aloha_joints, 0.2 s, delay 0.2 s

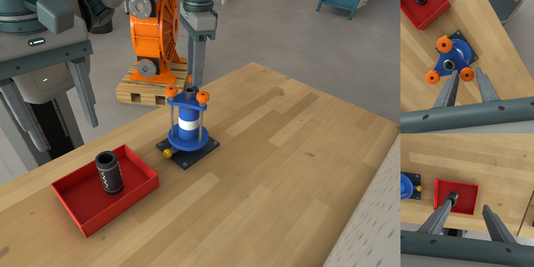R joints 126 52 -96 114 -61 101 -97, 481 -279 265, 0 0 -100, -33 -94 0, 74. L joints 137 18 -125 102 -47 69 104, 546 68 216, 0 -1 -100, -68 73 0, 39. Torso joints 614. Camera 797 -474 541, -28 69 -66, 91 42 5
[2.395, 0.307, -2.184, 1.774, -0.813, 1.211, 1.820, 0.31, 2.201, 0.911, -1.684, 1.993, -1.060, 1.762, -1.691, 0.58, 0.614]

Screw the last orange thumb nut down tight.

[2.472, 0.247, -2.308, 1.774, -0.704, 1.129, 2.421, 0.00, 2.200, 0.910, -1.685, 1.992, -1.061, 1.761, -1.691, 0.58, 0.614]
